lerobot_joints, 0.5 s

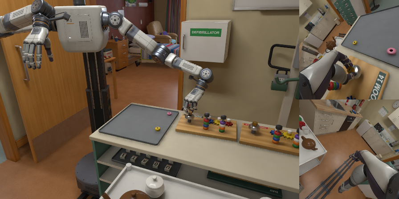R joints 88 13 -76 86 -128 90 -112, 624 20 448, 0 0 -100, 100 0 0, 96, tips 15 -12 123, 21 106 124, 4 106 125, -13 107 122, -28 104 102. L joints 8 52 24 36 78 -88 -110, 343 659 91, 0 -1 -100, -63 78 -1, 18, tips 15 -30 124, 24 -62 125, 6 -63 125, -10 -43 56, -22 -42 51. Torso joints 914. Base. Camera 1474 485 640, -92 -5 -39, -4 100 -2
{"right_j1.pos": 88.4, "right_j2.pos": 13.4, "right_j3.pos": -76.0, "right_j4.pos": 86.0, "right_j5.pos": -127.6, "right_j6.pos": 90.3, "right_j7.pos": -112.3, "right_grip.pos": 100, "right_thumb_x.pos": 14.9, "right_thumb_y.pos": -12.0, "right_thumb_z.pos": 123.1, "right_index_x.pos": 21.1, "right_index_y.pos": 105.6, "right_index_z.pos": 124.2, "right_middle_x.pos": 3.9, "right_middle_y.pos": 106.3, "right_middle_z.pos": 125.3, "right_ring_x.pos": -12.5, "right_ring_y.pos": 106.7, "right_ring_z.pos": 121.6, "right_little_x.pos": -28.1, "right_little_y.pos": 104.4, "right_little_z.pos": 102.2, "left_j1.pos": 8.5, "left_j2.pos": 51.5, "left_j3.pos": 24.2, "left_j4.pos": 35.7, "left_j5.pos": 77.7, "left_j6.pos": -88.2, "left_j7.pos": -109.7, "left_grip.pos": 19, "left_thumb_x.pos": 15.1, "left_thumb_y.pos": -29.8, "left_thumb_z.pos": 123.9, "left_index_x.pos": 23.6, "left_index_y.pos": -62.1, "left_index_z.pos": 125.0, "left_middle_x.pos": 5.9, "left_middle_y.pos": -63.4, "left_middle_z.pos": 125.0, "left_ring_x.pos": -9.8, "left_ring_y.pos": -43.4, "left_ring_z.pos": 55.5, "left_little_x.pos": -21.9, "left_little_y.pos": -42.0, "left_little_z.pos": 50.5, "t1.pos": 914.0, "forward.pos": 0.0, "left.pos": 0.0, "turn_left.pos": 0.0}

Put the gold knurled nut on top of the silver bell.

{"right_j1.pos": 88.3, "right_j2.pos": 13.4, "right_j3.pos": -76.0, "right_j4.pos": 85.8, "right_j5.pos": -127.5, "right_j6.pos": 90.2, "right_j7.pos": -112.4, "right_grip.pos": 100, "right_thumb_x.pos": 14.9, "right_thumb_y.pos": -12.0, "right_thumb_z.pos": 123.1, "right_index_x.pos": 21.1, "right_index_y.pos": 105.6, "right_index_z.pos": 124.3, "right_middle_x.pos": 3.9, "right_middle_y.pos": 106.3, "right_middle_z.pos": 125.3, "right_ring_x.pos": -12.6, "right_ring_y.pos": 106.7, "right_ring_z.pos": 121.6, "right_little_x.pos": -28.1, "right_little_y.pos": 104.4, "right_little_z.pos": 102.2, "left_j1.pos": -11.9, "left_j2.pos": 39.3, "left_j3.pos": 41.4, "left_j4.pos": 66.9, "left_j5.pos": 69.1, "left_j6.pos": -66.5, "left_j7.pos": -61.5, "left_grip.pos": 26, "left_thumb_x.pos": 16.3, "left_thumb_y.pos": -25.4, "left_thumb_z.pos": 124.0, "left_index_x.pos": 23.7, "left_index_y.pos": -66.2, "left_index_z.pos": 125.1, "left_middle_x.pos": 5.9, "left_middle_y.pos": -66.5, "left_middle_z.pos": 125.1, "left_ring_x.pos": -9.8, "left_ring_y.pos": -42.5, "left_ring_z.pos": 56.5, "left_little_x.pos": -21.7, "left_little_y.pos": -41.5, "left_little_z.pos": 51.5, "t1.pos": 913.5, "forward.pos": 0.0, "left.pos": 0.0, "turn_left.pos": 0.0}
